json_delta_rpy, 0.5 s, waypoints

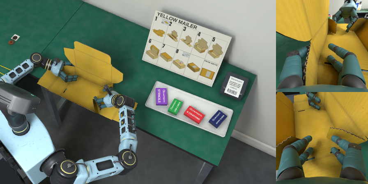R 493 74 34, -7 76 -64, 100 9 0, 47, tips 19 -32 131, 19 31 130, -19 33 131, -19 -33 131. L 479 278 30, 56 -78 -27, -82 -57 -6, 30, tips 19 23 131, 19 -23 131, -19 -23 131, -19 23 131. Base. Camera -66 -714 1692, 37 35 -86, 74 -68 4

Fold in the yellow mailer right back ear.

{"right": {"position": {"x": 27.7, "y": -29.5, "z": 0.0}, "rotation": {"roll": 0.3, "pitch": -2.0, "yaw": -0.2}, "grip": 0.44, "thumb": {"thumb_x": 0.0, "thumb_y": -0.3, "thumb_z": 0.0}, "index": {"index_x": 0.0, "index_y": 1.3, "index_z": 0.9}, "middle": {"middle_x": 0.0, "middle_y": 0.1, "middle_z": 0.0}, "ring": {"ring_x": 0.0, "ring_y": -0.3, "ring_z": 0.0}}, "left": {"position": {"x": 1.0, "y": -0.8, "z": -10.9}, "rotation": {"roll": 0.8, "pitch": -0.1, "yaw": 0.4}, "grip": 0.14, "thumb": {"thumb_x": 0.0, "thumb_y": 0.8, "thumb_z": 0.1}, "index": {"index_x": 0.0, "index_y": 3.5, "index_z": -1.0}, "middle": {"middle_x": 0.0, "middle_y": 0.1, "middle_z": 0.1}, "ring": {"ring_x": 0.0, "ring_y": 6.8, "ring_z": 2.0}}, "base": {"forward": 0.1, "left": 0.0, "turn_left": 0.0}}
